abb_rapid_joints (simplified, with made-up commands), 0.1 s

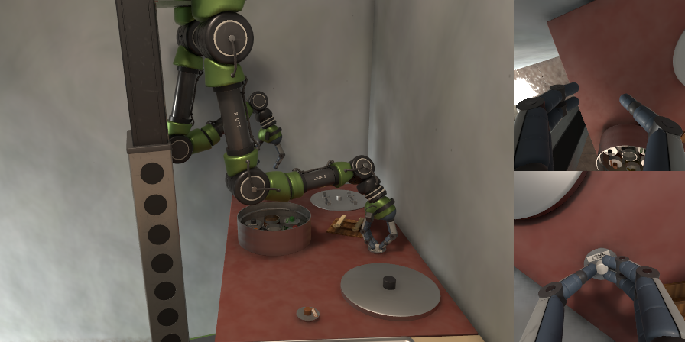R joints -4 1 94 -33 -71 -123, 514 -246 825, 0 0 -100, -66 75 0, 6, tips 0 -11 144, 12 12 146, -12 12 146. L joints 12 -23 140 21 -95 139, 313 249 964, -14 11 -98, 81 -56 -18, 58, tips 0 38 145, 12 -37 147, -12 -37 147. Torso joints 691. Base. Camera -135 -1310 1448, 24 92 -30, 96 -26 -3
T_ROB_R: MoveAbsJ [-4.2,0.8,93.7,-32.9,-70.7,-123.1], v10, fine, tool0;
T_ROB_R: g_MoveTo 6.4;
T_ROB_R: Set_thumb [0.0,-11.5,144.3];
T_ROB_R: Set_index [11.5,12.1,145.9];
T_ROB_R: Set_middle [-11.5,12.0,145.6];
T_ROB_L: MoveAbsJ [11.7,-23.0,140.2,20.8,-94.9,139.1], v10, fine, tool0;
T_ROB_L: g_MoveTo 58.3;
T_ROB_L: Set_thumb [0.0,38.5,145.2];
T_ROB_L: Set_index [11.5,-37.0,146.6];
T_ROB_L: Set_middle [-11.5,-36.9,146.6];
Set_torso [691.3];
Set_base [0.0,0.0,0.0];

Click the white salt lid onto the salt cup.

T_ROB_R: MoveAbsJ [-4.2,0.9,95.1,-32.6,-72.0,-123.9], v60, fine, tool0;
T_ROB_R: g_MoveTo 0.0;
T_ROB_R: Set_thumb [0.0,0.4,139.1];
T_ROB_R: Set_index [11.5,1.9,142.1];
T_ROB_R: Set_middle [-11.5,2.4,142.1];
T_ROB_L: g_MoveTo 58.9;
T_ROB_L: Set_thumb [0.0,38.7,145.2];
T_ROB_L: Set_index [11.5,-36.7,146.7];
T_ROB_L: Set_middle [-11.5,-37.3,146.6];
Set_base [-0.1,-0.1,0.0];
